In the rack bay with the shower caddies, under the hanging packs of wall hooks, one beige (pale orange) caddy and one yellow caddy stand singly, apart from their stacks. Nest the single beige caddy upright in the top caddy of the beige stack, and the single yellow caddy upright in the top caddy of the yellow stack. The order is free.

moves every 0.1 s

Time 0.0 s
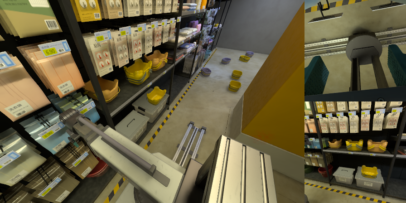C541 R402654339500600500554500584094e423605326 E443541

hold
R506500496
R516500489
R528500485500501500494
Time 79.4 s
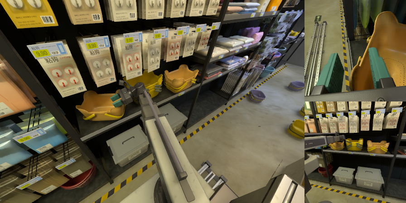C541 R440617379412525460456484588042e491605374 E466541

R488498502498521501500
R490498502498521501500
R491498503498520501500
R492499505498521501500
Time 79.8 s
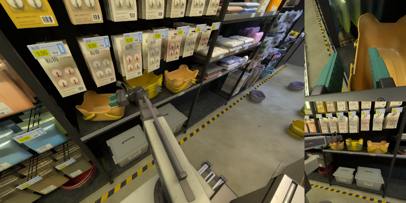C541 R436616380404523482478486597042e491605364 E466541

R494499505498521501500
R496499505498521501500
R497499506498521501500
R498499507499520501500
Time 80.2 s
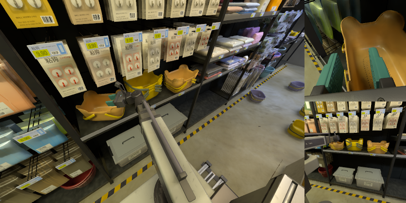C541 R434616382403522508506489599042e490605353 E466541

R499499507499520501500
R501499506499521501500
R502499506499521501500
R504499506499521501500
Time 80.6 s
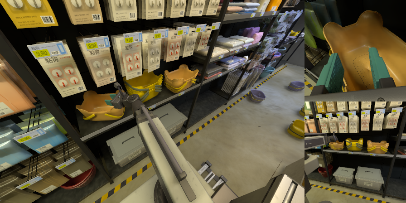C541 R434615384408521534533492594042e489605344 E466541

R504499506499520501500
R504499507499520502500
R504499508499521502500
R504500510499521501500
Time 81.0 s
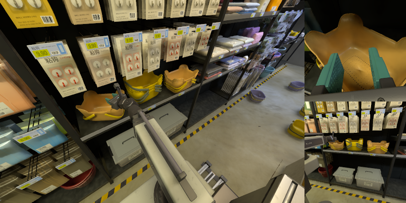C541 R436615388423520560560494579042e486605337 E466541

R503500509499519501500
R503500507499516501500
R503499505499515501500
R503500504499514501500
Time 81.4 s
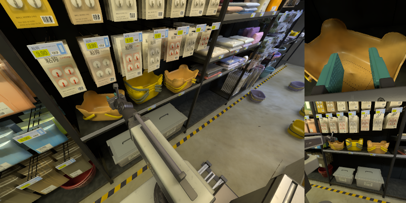C541 R437615391438520576577496563042e481605333 E466541

R503499503500514501500
R504500502499513501500
R506500500499515501500
R508500499499518502500
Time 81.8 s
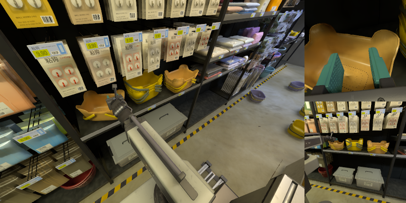C541 R438615391453521586587498548042e476605330 E466541

R509499496500520502500
R511499494500521502500
R512500491500521502500
R513500489499520502500
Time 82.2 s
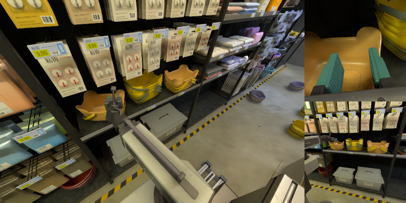C541 R442615389477520595597501523042e470605324 E466541

R514501486499520502500
R515501483499520502500
R515502481499521502500
R516503480498521503500
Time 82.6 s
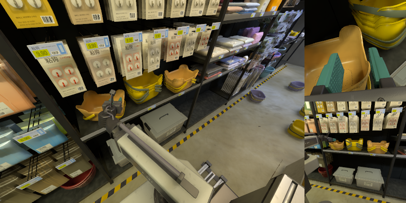C541 R447615383500520598600503499042e465605318 E466541

R517504479498520503500
R518504477498520503500
R516505478498520504500
R513507482497520505500
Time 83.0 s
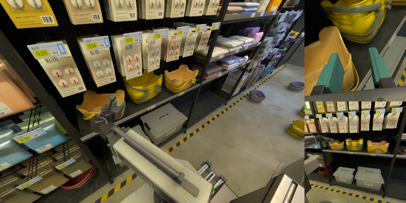C541 R455616374528523593595508469042e461605314 E466541

R509510489496519506500
R507513496495518507500
R504514504494516508500
R502515512495512509500
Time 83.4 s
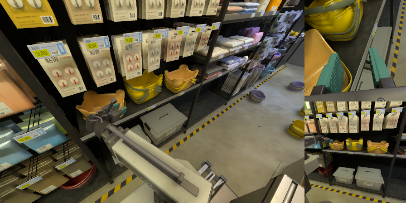C541 R458620371547531582583514447042e455605317 E466541

R501512513496507508500
R501507508
hold
hold
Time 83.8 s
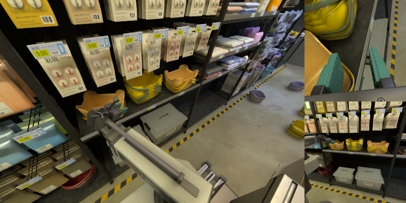C541 R458623375550538578579518441042e454605322 E466541

R500500500
R500496500e500496500
R500491500e500490500
R500488500e500487500
R500491500e500490500
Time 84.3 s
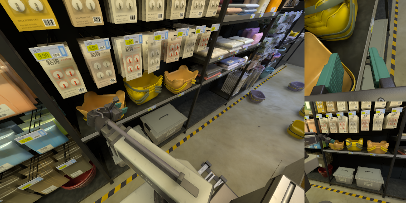C541 R458623375550538578579518441042e454605321 E466541

hold
hold
hold
R495500508500500500505
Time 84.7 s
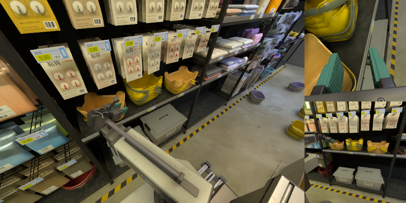C541 R458623375550538578579518441042e454605321 E466541

R490500515500500500508
R486500521
R486500520
R488499517
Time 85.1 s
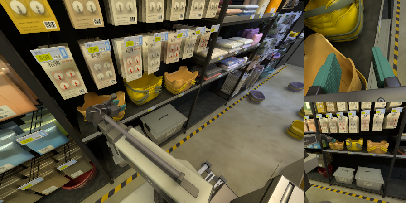C541 R453623382550538578579518441050e449605328 E466541

R491500513
R496500507
hold
hold
hold
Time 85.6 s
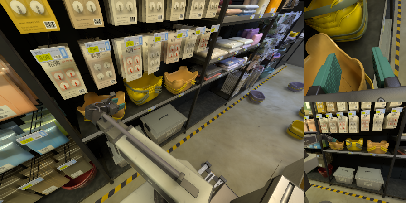C541 R451623385550538578579518441050e446605331 E466541

hold
R500503500498501501500
R500507500496502503500
R500510500495503505500
R499512499494503506500
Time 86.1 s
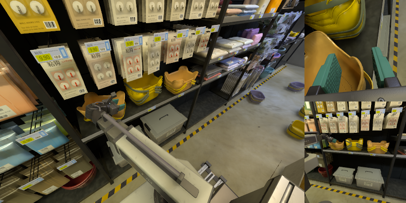C541 R451625385550542576577518439050e446605332 E466541

R499513499493503506500
R499514499492503506500
R499514500492503506500
R498513500493504506500
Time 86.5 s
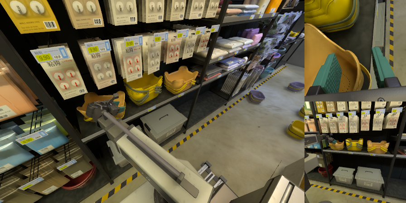C541 R451631385549553569573518434050e446605335 E466541

R498511501494504506500
R499509501495503505500
R500506500496502504500
R499504499
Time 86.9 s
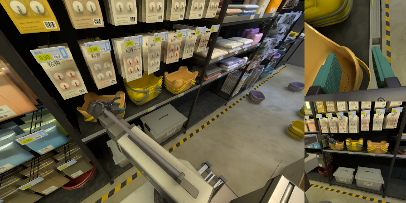C541 R450635385548561563568518429050e446605338 E466541

R499503500
R499502500499500500500
R500500500499500500460
R500499500500500500460
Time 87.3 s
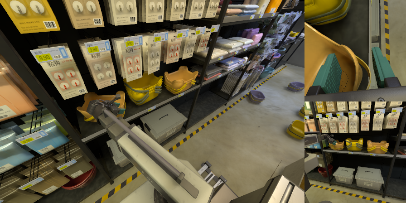C541 R450635385548562562568518429050e445605338 E466541

R500500500500500500460
R500500500500500500460
R500500500500500500462
hold
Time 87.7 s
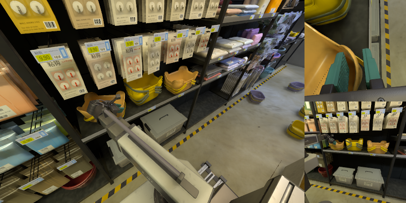C541 R450635385548562562568518429020e445605338 E466541

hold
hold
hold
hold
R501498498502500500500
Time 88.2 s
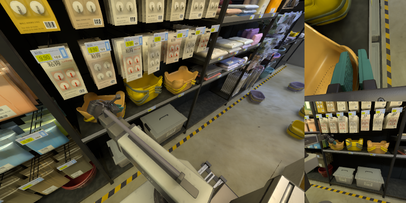C541 R450635385548562562568519429013e445605338 E466541

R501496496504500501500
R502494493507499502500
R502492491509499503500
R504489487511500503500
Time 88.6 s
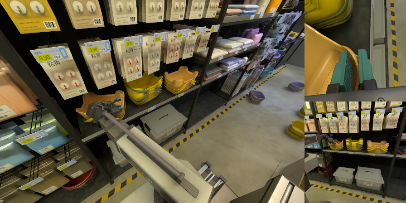C541 R451633382546557568568527431015e447605334 E466541

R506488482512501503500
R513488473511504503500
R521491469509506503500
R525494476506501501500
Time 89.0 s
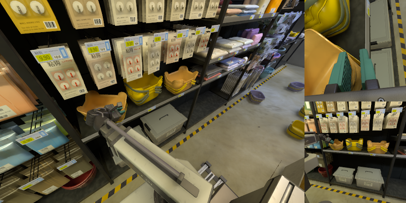C541 R457629372547549573563539433017e452605322 E466541

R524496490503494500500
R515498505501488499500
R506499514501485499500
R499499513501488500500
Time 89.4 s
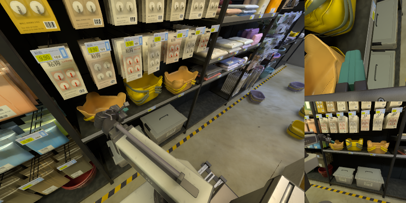C541 R462628373537547580572540443000e463605318 E466541

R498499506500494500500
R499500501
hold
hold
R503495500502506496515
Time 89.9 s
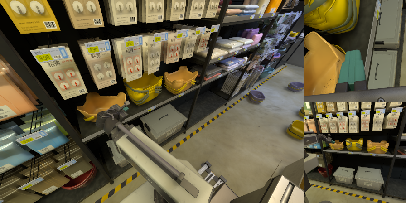C541 R462628374533547582575540447000e465605318 E466541

R505490501504511492540
R499488503503513489540
R490488506501511487540
R479492509498506487540
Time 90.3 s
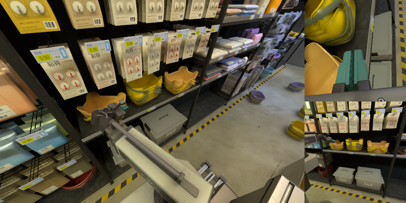C541 R462624375548540578571534438003e456605322 E466541

R473497511495502489540
R475500509494501492533
R482501507495501495500
R490501503
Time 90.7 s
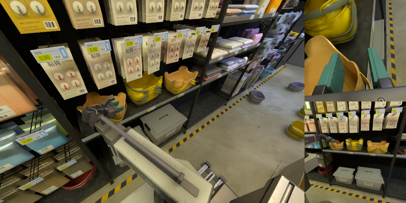C541 R452623379557537573572519434043e444605328 E466541

R497500501
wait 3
R500500500
R500501500
R500503500498501501500
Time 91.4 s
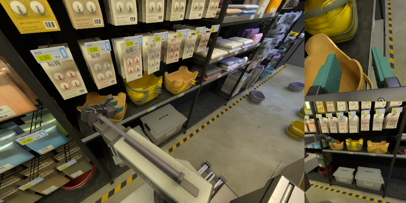C541 R451623379557538573572518434049e443605329 E466541

R500507500497502503500
R499510500495502505500
R499513500494503506500
R499514500493503507500
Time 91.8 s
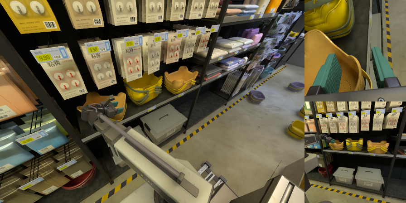C541 R451627379557545569569518430049e443605330 E466541

R499514501493504507500
R498514501494504507500
R498513501494504507500
R499511500495503506500
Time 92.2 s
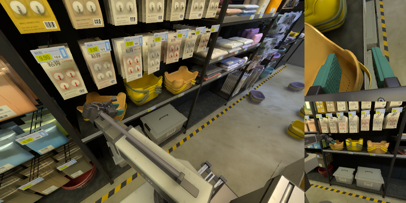C541 R450632379556556561564519425049e443605334 E466541

R499509500495502505500
R499507500496502504500
R499506500497501503500
hold
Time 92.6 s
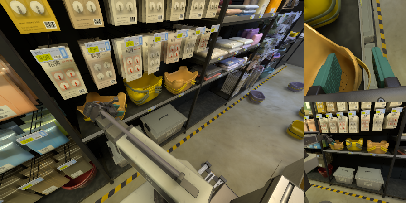C541 R450635379554562557561518423049e443605336 E466541

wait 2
R500500500500500500460
R500500500500501500460
R500500500500501500460
R500500500500500500500
